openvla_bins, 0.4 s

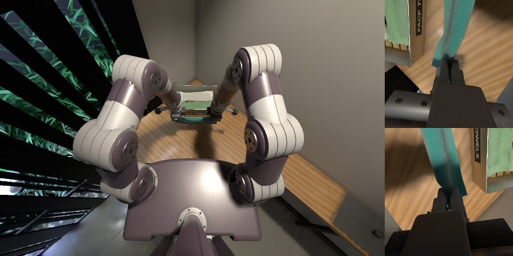R 116 -56 817, -4 30 95, 2 -95 30, 11. L -75 -57 817, 5 31 95, -2 95 -31, 8. Base. Head 0 63. Camera 1661, 0 -45 -89

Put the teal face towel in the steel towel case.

129 78 120 132 128 128 17 129 79 121 133 128 128 0 128 128 128 128 128
